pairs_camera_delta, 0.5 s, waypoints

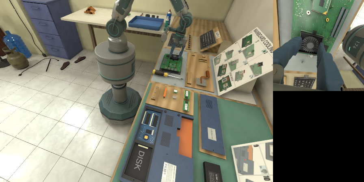R 270 -277 967, -14 65 74, -94 -32 11, 50. Base. Camera 1360, 2 -70 -72

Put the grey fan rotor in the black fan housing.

position x=+0 y=+1 z=+0 grip=+15 | base forward=+0 left=+0 turn_left=+0.0
